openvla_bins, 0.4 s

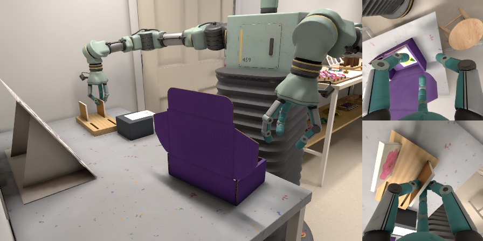R -384 -89 1277, 3 94 33, 80 -22 56, 2, tips 0 -13 147, 5 5 146, -6 5 145. L 243 37 635, -15 91 38, 76 35 -55, 64, tips 0 40 147, 35 -20 147, -35 -20 147. Base. Camera 416, -3 -94 -33

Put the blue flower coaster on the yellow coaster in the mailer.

128 94 115 128 128 128 14 128 128 128 128 128 128 128 128 128 128 128 128 128 128 128 114 128 128 128 128 128 128 128 128 128 128 128 128
